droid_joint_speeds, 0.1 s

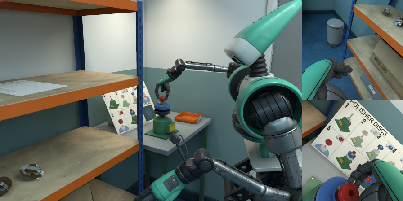R joints -4 95 22 110 73 -69 44, 509 -432 229, -1 0 -100, 95 -32 -1, 36, tips 18 21 125, 23 72 125, 6 72 125, -10 40 59, -21 39 54. L joints -18 5 21 144 16 -69 67, 415 304 76, 52 -48 -71, -54 -83 16, 96, tips 15 12 123, 21 -106 124, 4 -106 125, -13 -107 122, -28 -104 102. Torso joints 205. Base. Camera 246 1010 569, 22 -95 -24, -97 -23 0

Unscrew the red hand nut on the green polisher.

[-0.02, 0.15, -0.10, -0.65, 1.62, 0.39, -2.70, 0.78, 0.000, 0.000, 0.000, 0.000, 0.000, 0.000, 0.000, 0.000, 0.000, 0.000, 0.000, 0.000, -0.002, 0.007, -0.011, 0.00, 0.00, 0.00, 0.00, 0.00, 0.00, 0.00, 0.00, 0.000, 0.000, 0.000, 0.000, 0.000, 0.000, 0.000, 0.000, 0.000, 0.000, 0.000, 0.000, 0.000, 0.000, 0.000, 0.000, 0.000, 0.000, 0.00]
